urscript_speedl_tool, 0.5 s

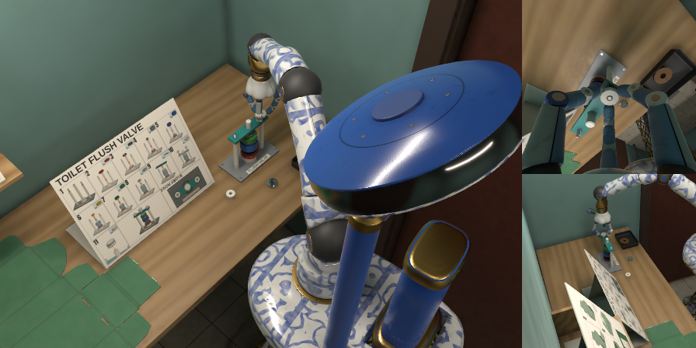R 4 1303 1285, 0 100 0, 78 0 -63, 29, tips 0 -23 145, 20 11 146, -18 10 146. Base. Camera 1472, 0 78 63, 100 0 0

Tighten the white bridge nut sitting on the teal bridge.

speedl(in_tool([0.000, -0.001, 0.000, 0.00, 0.00, -2.00]), a=5)
rq_move(190)
set_thumb([0.000, -0.004, 0.002])
set_index([0.003, 0.002, 0.000])
set_middle([-0.007, 0.004, 0.002])
set_base([0.000, 0.000, 0.000])
